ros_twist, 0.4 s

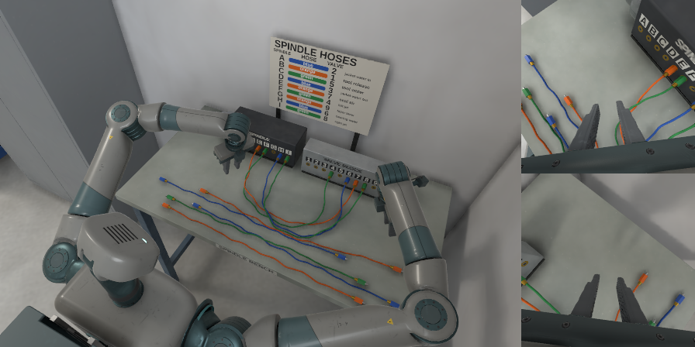R 607 -520 100, 13 -23 -96, -88 -48 -1, 35. L 616 56 100, 16 24 -96, 86 -52 2, 34. Base. Camera -85 -398 1006, 60 29 -75, 43 -90 0

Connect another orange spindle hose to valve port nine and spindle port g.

right_twist: {linear: {x: -0.135, y: -0.094, z: -0.059}, angular: {x: 0.00, y: 0.00, z: -0.88}}
right_gripper: {position: 0.035}
left_twist: {linear: {x: -0.136, y: 0.124, z: -0.058}, angular: {x: -0.04, y: 0.02, z: 0.90}}
left_gripper: {position: 0.034}
cmd_vel: {linear: {x: 0.000, y: 0.000}, angular: {z: 0.000}}
